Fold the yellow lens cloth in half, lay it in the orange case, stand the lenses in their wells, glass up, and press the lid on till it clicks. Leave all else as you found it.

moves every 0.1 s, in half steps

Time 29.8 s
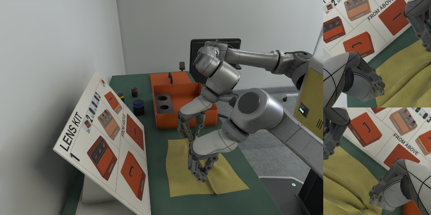C529 R522607387502600500401502484000t517543635i525553635m507554635r489555632e560557477 L525607348502600500600498502000t518454635i525444636m507445635r489445631e593572271

hold
hold
Ri501503500
hold
hold
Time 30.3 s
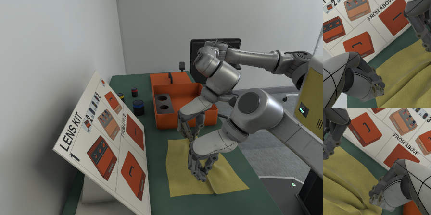C529 R522607387502600500401502484000t517543635i525553635m507554635r489555632e560557477 L525607348502600500600498502000t518454635i525444636m507445635r489445631e593572271

Ri500503500
Ri500503500
hold
Ri501502500
Ri501502500
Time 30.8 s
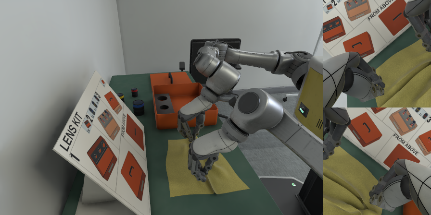C529 R522607387502600500401502484000t517543635i525553635m507554635r489555632e560557477 L525607348502600500600498502000t518454635i525444636m507445635r489445631e593572271

Ri501502500
Ri501503500
hold
hold
Ri500503500
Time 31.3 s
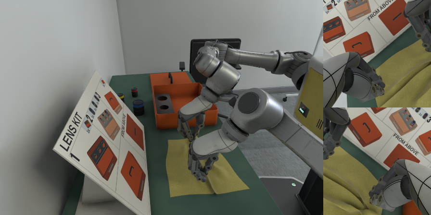C529 R522607387502600500401502484000t517543635i525553635m507554635r489555632e560557477 L525607348502600500600498502000t518454635i525444636m507445635r489445631e593572271

Ri500503500
hold
Ri501502500
Ri501502500
hold
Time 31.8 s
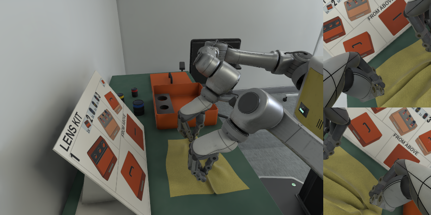C529 R522607387502600500401502484000t517543635i525553635m507554635r489555632e560557477 L525607348502600500600498502000t518454635i525444636m507445635r489445631e593572271

Ri501503500 Li499502499
hold
hold
Li500503499
Ri500503500
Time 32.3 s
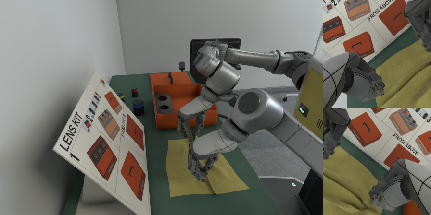C529 R522607387502600500401502484000t517543635i525553635m507554635r489555632e560557477 L525607348502600500600498502000t518454635i525443636m507445635r489445631e593572271

Ri500503500
hold
Ri501502500
Ri501502500
hold
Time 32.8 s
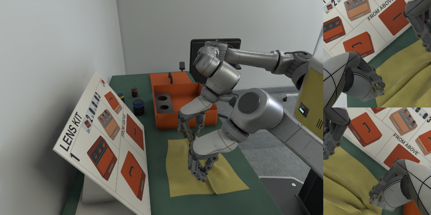C529 R522607387502600500401502484000t517543635i525553635m507554635r489555632e560557477 L525607348502600500600498502000t518454635i526444636m507445635r489445631e593572271

Ri501503500
hold
hold
hold
Ri500503500 Li499503499
